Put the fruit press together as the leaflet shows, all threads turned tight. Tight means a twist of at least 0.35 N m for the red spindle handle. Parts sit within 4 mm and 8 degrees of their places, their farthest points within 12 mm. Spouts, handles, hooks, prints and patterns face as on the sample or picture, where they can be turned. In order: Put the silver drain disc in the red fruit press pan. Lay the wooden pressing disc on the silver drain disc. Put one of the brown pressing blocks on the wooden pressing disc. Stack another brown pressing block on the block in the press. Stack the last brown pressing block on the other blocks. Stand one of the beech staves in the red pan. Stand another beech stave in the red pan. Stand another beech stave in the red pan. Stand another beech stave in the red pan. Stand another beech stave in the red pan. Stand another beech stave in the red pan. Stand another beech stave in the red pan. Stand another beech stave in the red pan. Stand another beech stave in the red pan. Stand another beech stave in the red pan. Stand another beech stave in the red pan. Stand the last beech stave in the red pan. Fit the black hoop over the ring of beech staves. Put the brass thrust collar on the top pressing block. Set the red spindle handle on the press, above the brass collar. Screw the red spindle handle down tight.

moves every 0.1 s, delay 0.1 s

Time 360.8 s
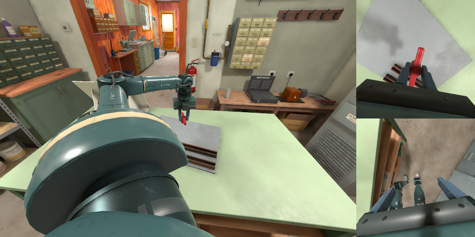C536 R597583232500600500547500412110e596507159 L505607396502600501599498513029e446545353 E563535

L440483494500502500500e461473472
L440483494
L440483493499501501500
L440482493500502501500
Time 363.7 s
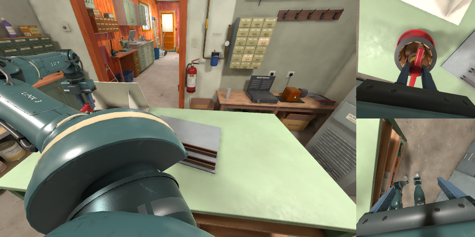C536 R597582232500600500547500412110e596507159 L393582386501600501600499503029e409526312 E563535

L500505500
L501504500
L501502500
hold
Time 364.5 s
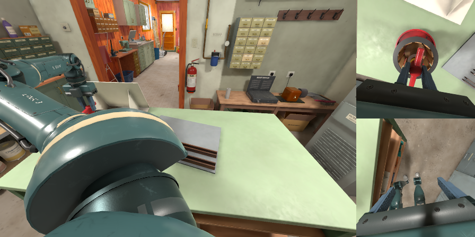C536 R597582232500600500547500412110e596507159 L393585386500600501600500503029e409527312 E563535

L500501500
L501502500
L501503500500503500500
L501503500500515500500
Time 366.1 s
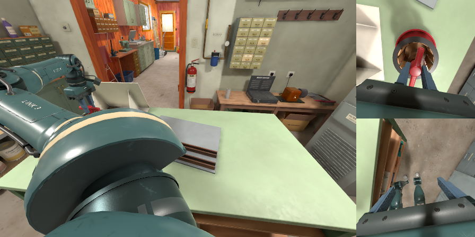C536 R597583232500600500547500412110e596507159 L393586386500600501477501403029e407531311 E563535

hold
hold
hold
L501500500500500500510
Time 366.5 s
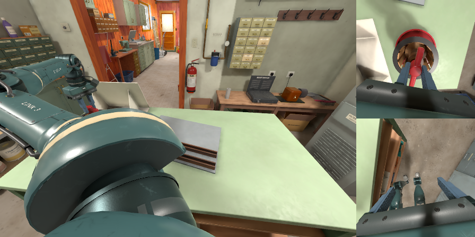C536 R598582232500600500547500412110e596507159 L393586386500600501461501408029e407532311 E563535

L501500500500500500508
hold
hold
L499500500
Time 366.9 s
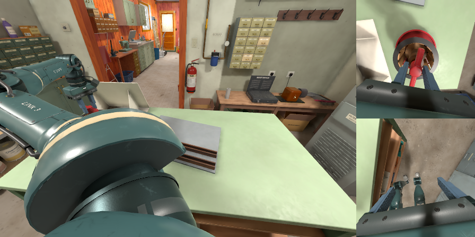C536 R597582232500600500547500412110e595507159 L393586386500600501461501408037e407532311 E563535

hold
hold
L500496500
L500490500
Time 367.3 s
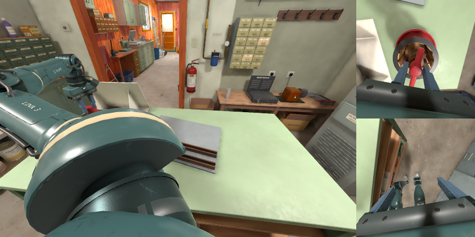C536 R597582232500600500547500412110e595507159 L393586386500600501461501408037e407532311 E563535

L501484501
L503481502
L509485505
L513491507
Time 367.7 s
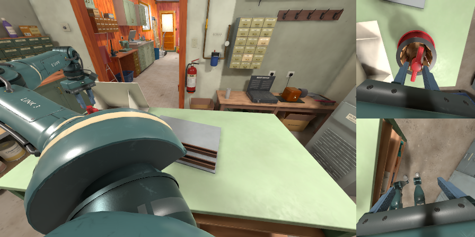C536 R597582232500600500547500412110e595507159 L394579387500600501461501408037e408530312 E563535

L515496508
L515500508500500500463
L513501507
L508500504
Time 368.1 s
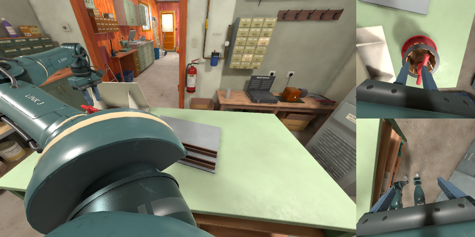C536 R597582232500600500547500412110e595507159 L400577390500600501461501408027e410528315 E563535

L503500502
hold
hold
hold
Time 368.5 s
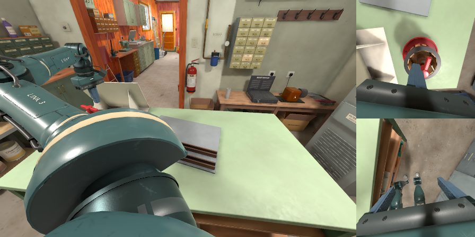C536 R597582232500600500547500412110e595507159 L402577391500600501461501408000e410528316 E563535

L500507499
L501514498
L502515495500499500500
L502513490500498500500
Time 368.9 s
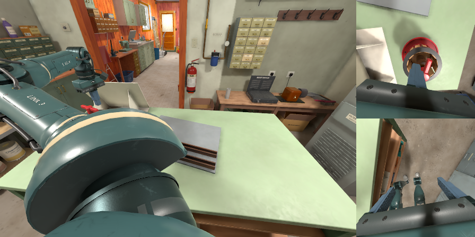C536 R597582232500600500547500412110e595507159 L402581390500600501462501408000e410529315 E563535

L501507483500495500500
L498502478500493500500e491501478
L489500475500490500500e491501476
L480500474499488500500e492502477
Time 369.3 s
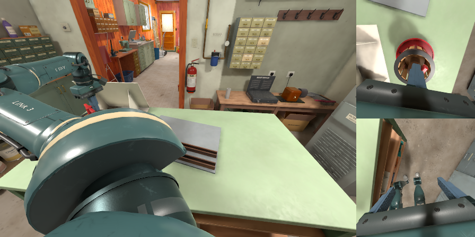C536 R597582232500600500547500412110e595507159 L402584383500600502470502405000e406530308 E563535

L472500482499487500500e496501486
L467500494500487500500
L468500509500487500500
L473500521500487500500
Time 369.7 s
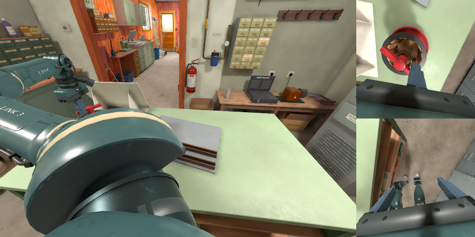C536 R597583232500600500547500412110e595507159 L389584377500600501489501401000e404530302 E563535

L483500530500487500500
L496500534500487501500
L510500532500487501500
L522501527500487501500
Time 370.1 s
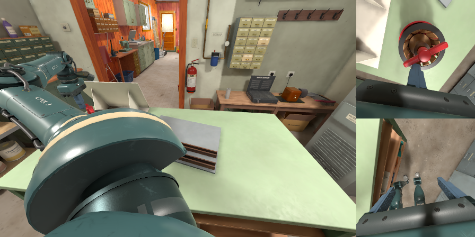C536 R597583232500600500547500412110e595507159 L384584390500600501510501400000e410532318 E563535

L530501516501487500500
L534500503501487500500
L531499488500487500500
L526500477500487500500e485496470
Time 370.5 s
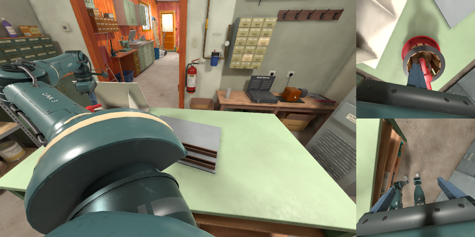C536 R597583232500600500547500412110e596507159 L397584395500600501529501404000e413530321 E563535

L513500469500487500500
L501500466500487499500
L487500468500487499500
L476500475500487500500
